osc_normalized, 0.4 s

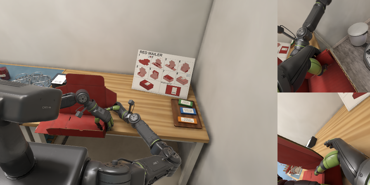R 599 -65 898, 3 100 -6, 99 -4 -16, 96, tips 16 -9 122, 21 106 124, 4 106 125, -13 107 122, -28 104 102. L 468 -84 846, 1 1 -100, 4 100 1, 13, tips 17 -37 122, 21 -65 124, 4 -64 124, -12 -64 120, -28 -65 109. Base. Camera -213 -273 1587, 82 1 -57, 7 -100 7

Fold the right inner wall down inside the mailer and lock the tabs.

[0.002, -0.002, -0.002, 0.000, 0.000, 0.000, -1.00, 0.014, -0.002, 0.002, 0.000, 0.000, 0.000, 0.000, 0.000, 0.000, 0.000, 0.000, 0.000, 0.000, 0.000, 0.000, 0.004, 0.000, 0.047, 0.000, 0.000, 0.000, 1.00, 0.000, 0.000, 0.000, 0.000, 0.000, 0.000, 0.000, 0.000, 0.000, 0.000, 0.000, 0.000, 0.000, 0.000, 0.000, 0.000, 0.000, 0.000]
